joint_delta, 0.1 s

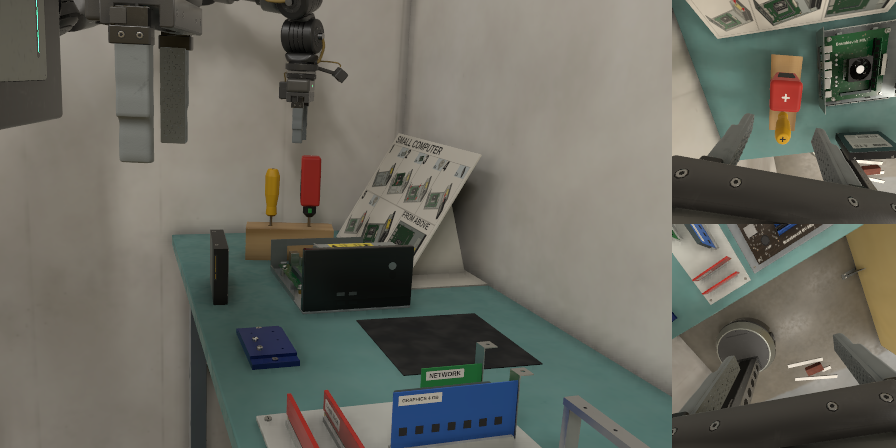R joints -24 132 17 115 -61 28 137, 427 -470 359, 0 0 -100, 0 -100 0, 110. L joints 118 58 -126 85 -79 15 -72, 510 530 269, 0 0 -100, -10 -100 0, 68. Torso joints 833. Base. Camera 539 -981 411, 4 98 -21, 100 -3 4

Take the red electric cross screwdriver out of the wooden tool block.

R495501500494501501497500 L482478503464505508523500 B500500500
